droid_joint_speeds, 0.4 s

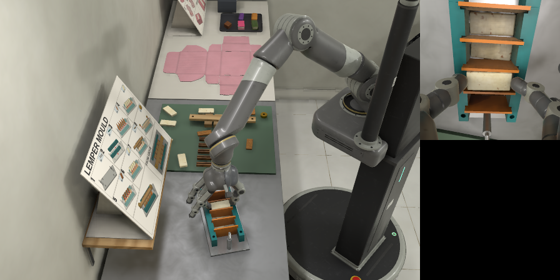R joints -58 46 26 91 -40 55 23, 210 590 70, 1 2 -100, 56 83 2, 61, tips 0 -44 176, 30 101 174, 0 40 178, -30 100 173. Torso joints 710. Base. Camera -472 1307 1269, 52 -52 -68, -72 -70 -2

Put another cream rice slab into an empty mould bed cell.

[0.00, 0.00, 0.00, 0.00, 0.00, 0.00, 0.00, 0.54, 0.000, -0.025, 0.001, 0.000, 0.000, 0.000, 0.000, 0.027, 0.003, 0.000, 0.000, 0.000, 0.000, 0.000, 0.000, 0.000]
